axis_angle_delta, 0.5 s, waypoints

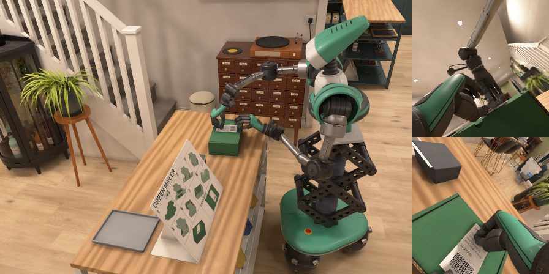R 590 -6 893, -17 -3 -99, 96 21 -17, 0, tips 12 41 125, 21 46 124, 4 50 124, -13 51 122, -28 53 109. L 496 -9 914, 95 -5 -31, -31 2 -95, 24, tips 15 -27 125, 21 -67 126, 4 -66 125, -12 -67 121, -27 -68 110. Base. Camera 395 1587 1884, 15 -82 -55, -99 -13 -6

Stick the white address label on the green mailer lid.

right position: 0.2 -0.3 0.4; rotation: -0.55 0.83 -0.10 0.5; thumb: 0.3 1.0 -0.3; index: 0.0 0.0 -0.1; middle: 0.0 0.2 0.1; ring: 0.0 0.1 0.0; little: 0.0 0.0 0.0
left position: -2.3 0.4 0.0; rotation: -0.07 -1.00 -0.02 0.5; gripper: 1.9; thumb: 0.0 -0.4 0.0; index: 0.0 0.4 0.0; middle: 0.0 0.1 0.0; ring: 0.0 0.2 0.0; little: 0.0 0.3 0.0
base: 0.0 0.0 0.0
